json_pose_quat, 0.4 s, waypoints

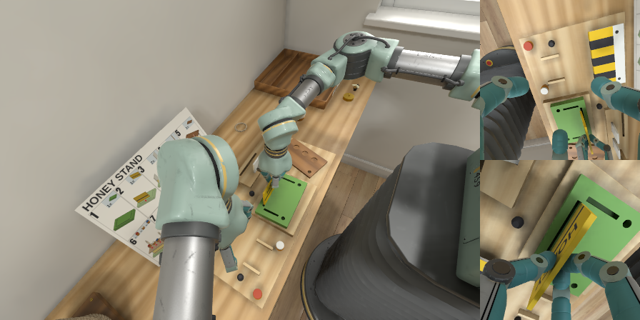R 483 23 122, 0 3 -100, -100 -4 0, 1, tips 0 -12 146, 7 4 145, -4 4 145. L 459 274 290, 0 0 -100, 96 29 0, 70, tips 0 43 147, 37 -21 147, -37 -21 147. Base. Camera 328 350 728, 39 -46 -80, -84 -54 -10
{"right": {"position": [0.483, 0.023, 0.122], "rotation": [0.013, -0.722, 0.691, 0.010], "gripper": 0.001, "thumb": [0.000, -0.012, 0.146], "index": [0.007, 0.004, 0.145], "middle": [-0.004, 0.004, 0.145]}, "left": {"position": [0.459, 0.274, 0.290], "rotation": [0.001, 0.595, 0.803, 0.001], "gripper": 0.070, "thumb": [0.000, 0.043, 0.147], "index": [0.037, -0.021, 0.147], "middle": [-0.037, -0.021, 0.147]}, "base": [0.000, 0.000, 0.000]}

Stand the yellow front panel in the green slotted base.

{"right": {"position": [0.484, 0.025, 0.117], "rotation": [0.029, -0.722, 0.691, -0.010], "gripper": 0.003, "thumb": [0.000, 0.003, 0.138], "index": [-0.010, -0.005, 0.133], "middle": [0.013, -0.007, 0.132]}, "left": {"index": [0.038, -0.021, 0.147], "middle": [-0.038, -0.021, 0.147]}}
